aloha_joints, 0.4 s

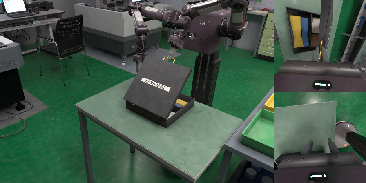R joints 116 64 -129 124 -72 1 57, 379 -276 130, 0 0 -100, -100 0 0, 52. L joints 135 15 -108 121 -70 5 106, 448 14 313, 51 0 -86, 86 3 51, 8. Torso joints 710. Base. Camera 1538 732 797, -65 -58 -48, -67 74 1
[2.361, 0.264, -1.888, 2.112, -1.230, 0.087, 1.851, 0.07, 2.028, 1.120, -2.243, 2.169, -1.251, 0.013, 0.988, 0.47, 0.710, 0.000, 0.000, 0.000]

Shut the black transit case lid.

[2.354, 0.261, -1.884, 2.131, -1.229, 0.078, 1.874, 0.05, 2.029, 1.121, -2.243, 2.170, -1.251, 0.013, 0.988, 0.47, 0.710, 0.000, 0.000, 0.000]
